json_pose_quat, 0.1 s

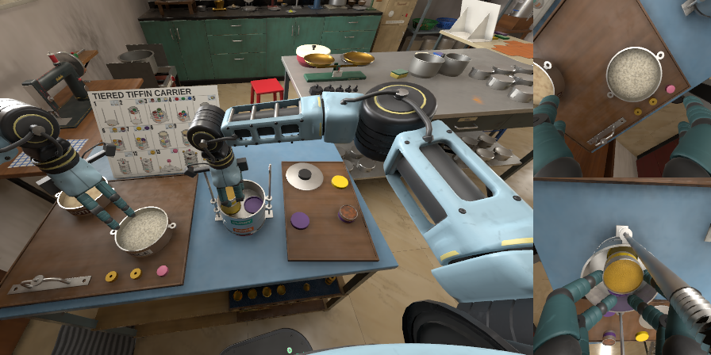R 485 -23 135, 5 -11 -99, 99 -12 7, 47, tips 18 -30 131, 19 33 131, -19 15 128, -19 -15 128. L 497 282 175, 0 0 -100, -74 -67 0, 112, tips 19 82 121, 19 -84 120, -19 -84 120, -19 84 120. Base. Head -15 48. Camera 130 -19 582, 64 -17 -75, -26 -97 0
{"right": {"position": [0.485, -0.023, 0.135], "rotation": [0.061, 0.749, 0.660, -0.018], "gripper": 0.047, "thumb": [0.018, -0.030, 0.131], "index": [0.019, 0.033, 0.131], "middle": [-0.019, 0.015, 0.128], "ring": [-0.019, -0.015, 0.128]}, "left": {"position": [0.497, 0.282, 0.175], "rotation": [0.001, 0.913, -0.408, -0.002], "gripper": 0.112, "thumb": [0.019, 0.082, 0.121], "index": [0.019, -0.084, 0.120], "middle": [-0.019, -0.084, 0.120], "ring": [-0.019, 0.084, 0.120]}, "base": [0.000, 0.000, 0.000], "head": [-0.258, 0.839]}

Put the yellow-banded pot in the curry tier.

{"right": {"position": [0.487, -0.024, 0.112], "gripper": 0.032, "thumb": [0.018, -0.019, 0.129], "index": [0.019, 0.015, 0.127]}, "left": {"thumb": [0.019, 0.084, 0.119]}}
